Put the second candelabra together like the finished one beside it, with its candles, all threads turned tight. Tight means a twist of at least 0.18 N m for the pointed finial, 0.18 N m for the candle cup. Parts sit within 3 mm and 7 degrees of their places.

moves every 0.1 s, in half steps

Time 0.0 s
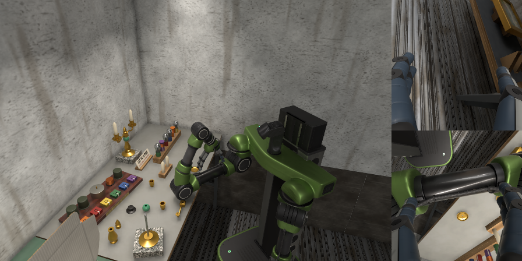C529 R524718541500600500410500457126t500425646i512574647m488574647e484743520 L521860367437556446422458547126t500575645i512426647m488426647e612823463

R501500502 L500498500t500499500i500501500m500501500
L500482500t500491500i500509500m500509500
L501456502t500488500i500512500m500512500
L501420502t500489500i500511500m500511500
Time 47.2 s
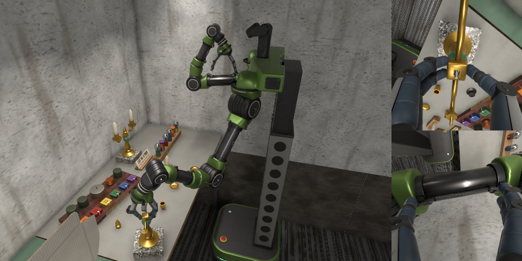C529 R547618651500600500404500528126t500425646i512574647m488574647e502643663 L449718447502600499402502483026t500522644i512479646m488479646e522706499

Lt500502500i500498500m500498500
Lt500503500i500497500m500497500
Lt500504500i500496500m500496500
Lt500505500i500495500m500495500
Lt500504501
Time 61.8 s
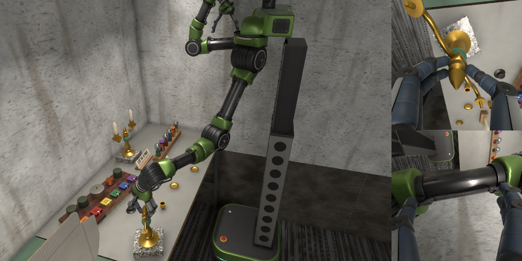C529 R547561651500600500404500528126t500425646i512574647m488574647e502586663 L450712447502600500407502536025t500522644i512481646m488480646e526651499

L501498502500342503500
L501496502498348504500t500502501i500502501m500502501
L501496502498384504500t500498500i500501500m500501500
L500494503497432505500t500489497i500507498m500508498
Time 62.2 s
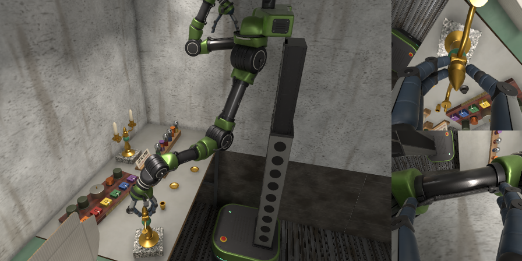C529 R546561651500600500404500528126t500425646i512574647m488574647e502586663 L450712447501600500407501463023t500522645i512482646m488481646e531657508

L500496503498506504500t500477491i500516494m500516494
L501498502500570503500t500476489i500518493m500519493
L501498502500618500500t500481492i500512496m500514495
L503496503500644500500t500480491i500514495m500516494
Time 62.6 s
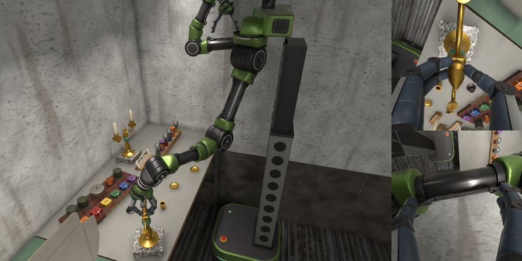C529 R546561651500600500404500528126t500425646i512574647m488574647e502586663 L449712447501600500400501494016t500518644i512485645m488484645e531656507

L503496503501656502500t500479491i500514495
L503496503503660503500t500480491
L503496503503660503500t500481492i500513495m500514495
L503496503503660503500
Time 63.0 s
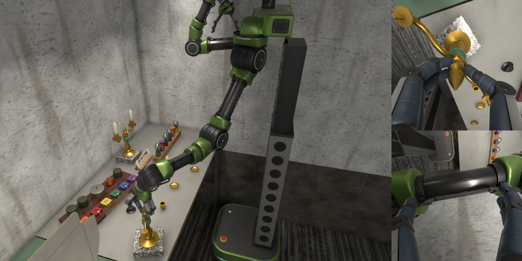C529 R546561651500600500404500528126t500425646i512574647m488574647e502586663 L449712447501600498428502569016t500518644i512486645m488484645e524650498

L504496505504660502500t500482493i500512496m500513495
L504496505503656500500t500486495i500509497m500511497
L504494505504622499500t500494498i500504499m500504499
L504496505504576499500t500501500i500499500m500499500
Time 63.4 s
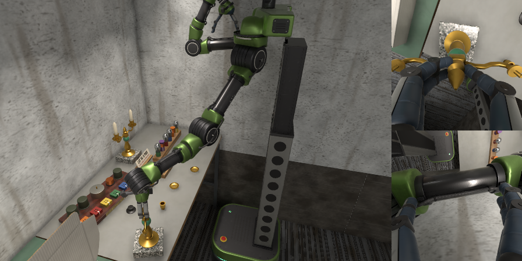C529 R546561651500600500404500528126t500425646i512574647m488574647e502586663 L449712447500600499494501600018t500519644i512485645m488484646e513638489

L503496503503502500500t500502500i500498500m500498500
L504496502503434500500i500498500
L504496502501382502500m500499500
L504496502501356502500
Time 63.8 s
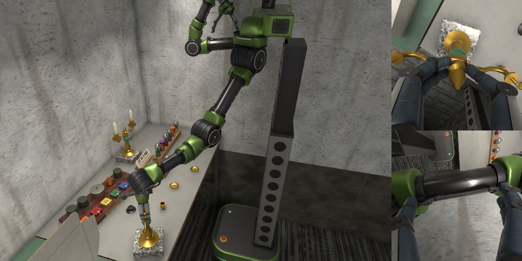C529 R546561651500600500404500528126t500425646i512574647m488574647e502586663 L449712447500600499465501594023t500522644i512483645m488482646e515640490

L503496503501346502500
L503496503501342502500
L503496503501342502500t500498499
L503496503500342503500
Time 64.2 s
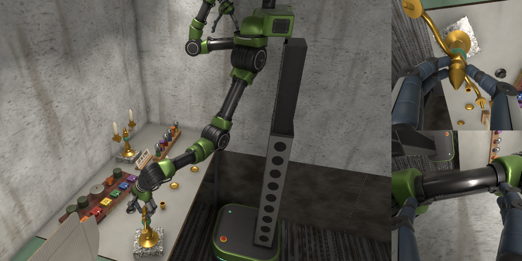C529 R546561651500600500404500528126t500425646i512574647m488574647e502586663 L449712447502600500407502538023t500522644i512483645m488482646e526651499

L501496502500342503500
L503496500499346506500t500502501i500500501m500501501
L501496502499380506500t500493499i500505499m500506499
L501496502499422506500t500482493i500513495m500514495
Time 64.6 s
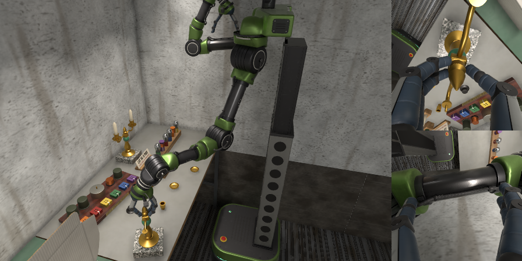C529 R546561651500600500404500528126t500425646i512574647m488574647e502586663 L450712447501600501407501464020t500521644i512484646m488484646e532657508

L498496501498460504500t500476490i500517493m500517493
L501496502498482501500t500480491i500515494
Lt500480492i500516495m500517494
Lt500481493i500515495m500516494
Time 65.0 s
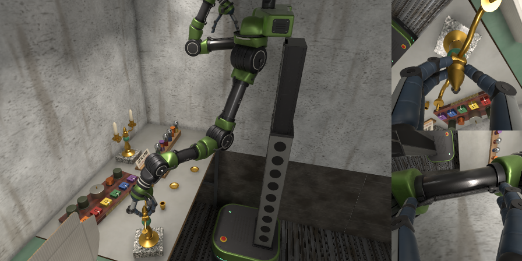C529 R546561651500600500404500528126t500425646i512574647m488574647e502586663 L449712447500600500412500453017t500519644i512485645m488484646e532658510

Lt500482493
L501496502t500483493i500513494m500514494
L501496502500504500500t500484494i500512495m500513495
L501496502500540500500t500485494
L501496502500584500500
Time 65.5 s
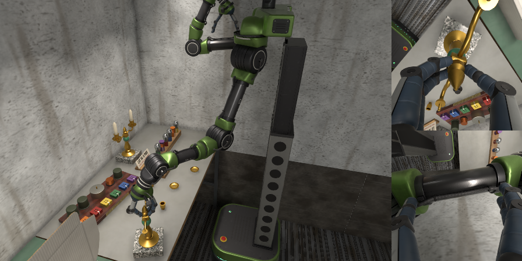C529 R546561651500600500404500528126t500425646i512574647m488574647e502586663 L450712447501600500408501461018t500519644i512485645m488484646e532657510

L500496503500622500500
L501496504500644503500
L501494504500654503500
L501494504501658504500
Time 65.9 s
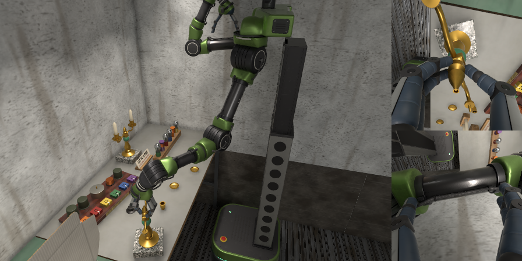C529 R546561651500600500404500528126t500425646i512574647m488574647e502586663 L449712447501600499405502533017t500519644i512485645m488485646e529654503

L501494504503658503500
L501494504503658503500
L504494505501658502500
L504494505503656500500t500487495i500510496m500510496
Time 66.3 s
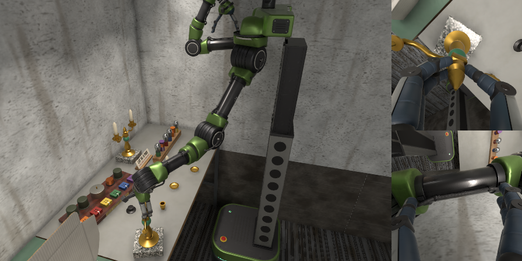C529 R546561651500600500404500528126t500425646i512574647m488574647e502586663 L449712447500600498461502592017t500519644i512485645m488485646e519644493

L504494505503626500500t500495499i500504499m500504499
L504494505503582500500t500501500i500499500m500499500
L504494505503506500500t500502500i500498500m500498500
L503496503500436500500i500498500m500498500
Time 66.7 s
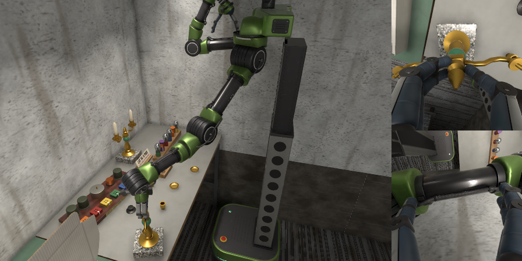C529 R546561651500600500404500528126t500425646i512574647m488574647e502586663 L449712447500600500497500600022t500522644i512483646m488482646e511635487

L501496502500384500500
L503496503501358502500
L503496503501346502500
L503496503503344503500
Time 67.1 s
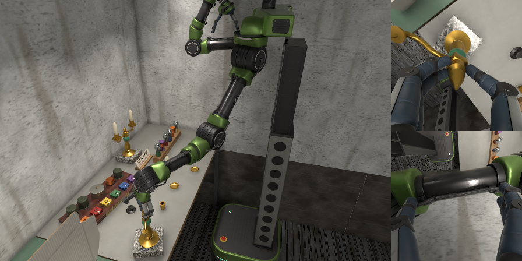C529 R547561651500600500404500528126t500425646i512574647m488574647e502586663 L449712447501600499432501573023t500522644i512482646m488481646e521646494

L503496503503342503500t500499500
L503496503500342503500
L503496503500342503500
L501496502498344504500t500500501i500501501m500501500
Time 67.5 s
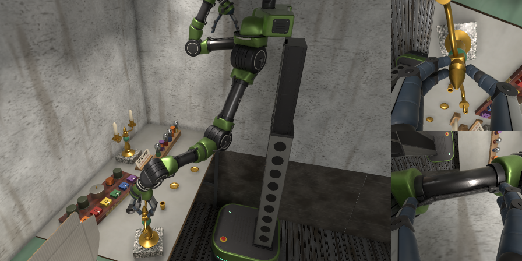C529 R546561651500600500404500528126t500425646i512574647m488574647e502586663 L450712447502600500400502499023t500522645i512482646m488481646e529655504

L500494500498376504500t500494499i500505499m500505499
L500496500498420504500t500482493i500513495m500514495
L500496503498492504500t500473487i500520491m500521491
L500496503500558503500t500478490i500516493m500519492
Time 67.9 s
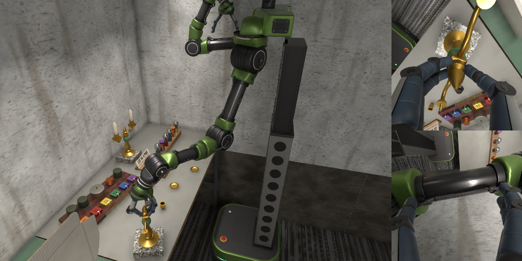C529 R546561651500600500404500528126t500425646i512574647m488574647e502586663 L449712447500600500407500462017t500519644i512486645m488483646e532657509

L500496503500610500500t500480491m500519493
L501496504500640500500t500481492i500515494m500518493
L501496504500652503500
L501496504501658504500i500514495
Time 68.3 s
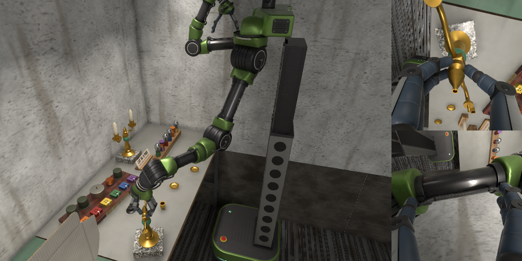C529 R546561651500600500404500528126t500425646i512574647m488574647e502586663 L449712447502600499405502530017t500519644i512486645m488484646e529654503

L501494504503660503500t500482493m500517494
L501494504503660503500
L504494505504658502500
L504494505503656500500t500484494i500512496m500515495
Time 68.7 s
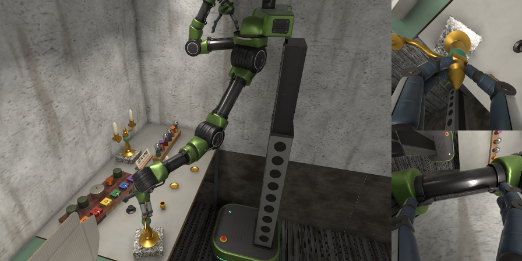C529 R546561651500600500404500528126t500425646i512574647m488574647e502586663 L449712447500600499459501591017t500519644i512486645m488484646e519644493

L504494505503628500500t500493498i500505499m500507498
L502494506503586500500t500500499i500499500m500499500
L504496505503516500500t500501500i500498500m500498500
L503496503501444502500t500502500m500498500
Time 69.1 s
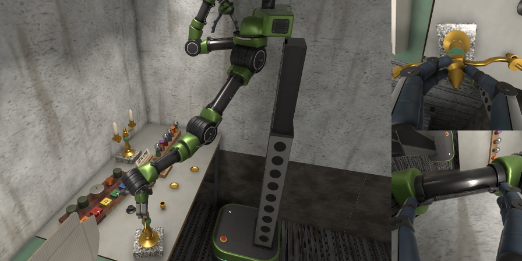C529 R546561651500600500404500528126t500425646i512574647m488574647e502586663 L449712447500600500498500600022t500521644i512484646m488481646e511635487

L504496502501388502500t500501500
L503496503501358502500i500499500
L503496503501348502500
L503496503501344502500
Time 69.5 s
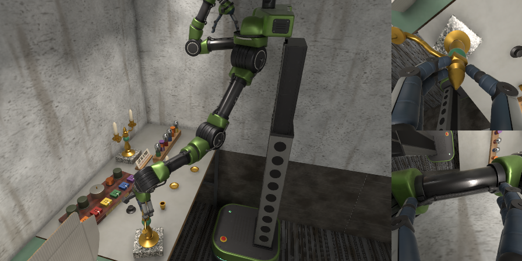C529 R547561651500600500404500528126t500425646i512574647m488574647e502586663 L449712447501600499434501575023t500522644i512483646m488481646e520646494

L501496502501342502500
L501496502500342503500
L501496502500342503500
L503496503498344504500t500503501m500501500
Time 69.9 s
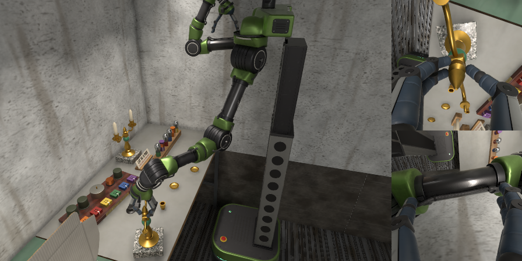C529 R546561651500600500404500528126t500425646i512574647m488574647e502586663 L450712447502600500400502501024t500523644i512483646m488481646e529655504

L501494502499372506500t500495499i500504499m500505499
L498494501498412507500t500483494i500513495m500513495
L498496501498452504500t500473487i500520491m500521491
Lt500476489i500519492
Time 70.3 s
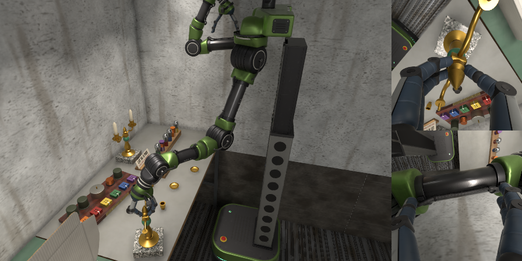C529 R546561651500600500404500528126t500425646i512574647m488574647e502586663 L449712447500600500411500455016t500518643i512486645m488484645e532658510

Lt500478490
L501494502t500480491i500518493
Lt500480492m500518493
Lt500481492i500517493
Li500516494m500517494
L501496502500532500500t500482493m500516494
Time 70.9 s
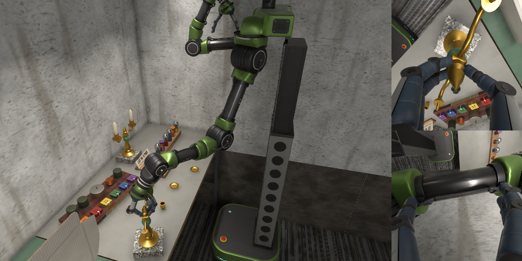C529 R546561651500600500404500528126t500425646i512574647m488574647e502586663 L449712447500600500412500453016t500518643i512486645m488484645e532658510

L501496502500574500500t500483493i500515494
L501496502500616500500m500515494
L500496503500640503500t500484493i500514494
L501496504501652504500t500484494i500513495m500514495
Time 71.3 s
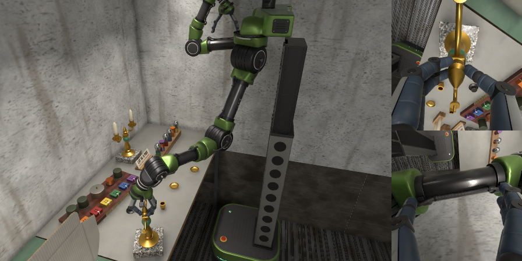C529 R546561651500600500404500528126t500425646i512574647m488574647e502586663 L449712447502600500400502498016t500519643i512486645m488485645e530655506

L501496504501658504500
L501496504501658504500t500485494m500513495
L501496504503660503500
L501496504501658502500
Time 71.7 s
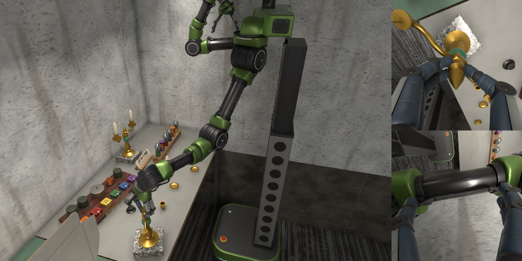C529 R546561651500600500404500528126t500425646i512574647m488574647e502586663 L449712447501600499431501572017t500519644i512486645m488485646e523648496

L502496506503658500500t500486495i500512496m500512496
L502494506503632500500t500493498i500506498m500506498
L504494505503592500500t500501500i500499500m500500501
L503496503503524500500t500502500i500499500m500499500
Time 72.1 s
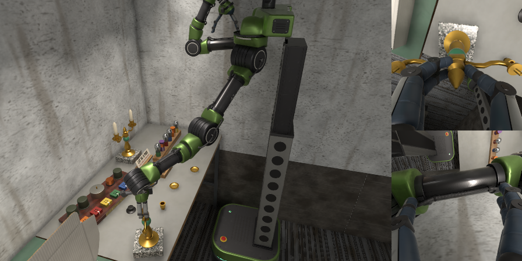C529 R546561651500600500404500528126t500425646i512574647m488574647e502586663 L449712447500600499497501600018t500520644i512485646m488484646e512636488

L503496503500450500500t500502500i500498500m500498500
L501498502500394500500m500499499
L503496503500360500500
L504496502501348502500
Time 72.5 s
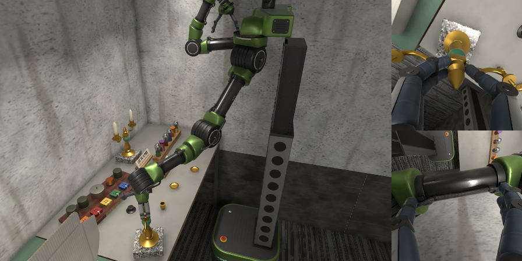C529 R546561651500600500404500528126t500425646i512574647m488574647e502586663 L449712447501600499461501592023t500522644i512483646m488482646e517642491

L504496502501344502500
L503496503501342504500t500498500
L501496502500342503500
L503496503500342503500t500497499
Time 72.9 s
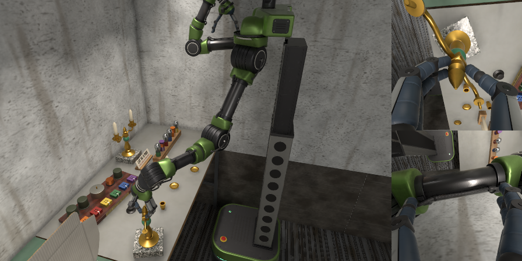C529 R546561651500600500404500528126t500425646i512574647m488574647e502586663 L449712447502600500406502534022t500522644i512483646m488482646e527653501

L501496502500342503500t500501501i500499501m500499501
L501496502499368506500t500496499i500503499m500503499
L500496500497408505500t500485495i500512496m500512496
L500496500498476504500t500474488i500520492m500520492
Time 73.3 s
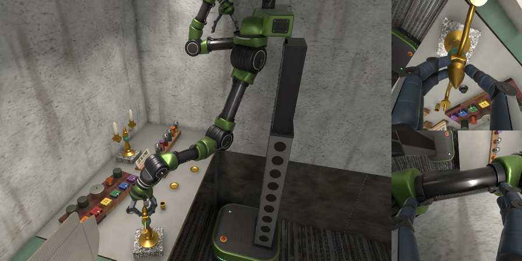C529 R546561651500600500404500528126t500425646i512574647m488574647e502586663 L449712447501600501407501463020t500520644i512484646m488483645e532657509

L501496502498546501500t500474487i500520491m500519492
L501496502500602500500t500476489i500519492
L501496504500636500500t500478490m500518493
L501496504500652503500i500517493
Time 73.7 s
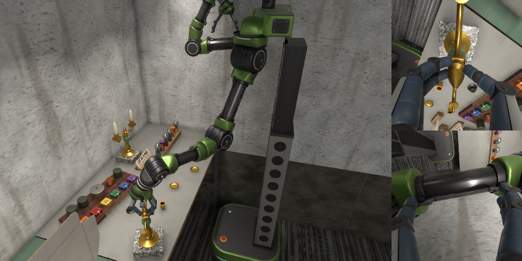C529 R546561651500600500404500528126t500425646i512574647m488574647e502586663 L449712447502600500400502496017t500519644i512485645m488484645e530656506

L501494504501658504500t500479491m500517494
L501494504503660503500
L501494504503660503500
L504494505504660502500t500480492i500516494m500516494
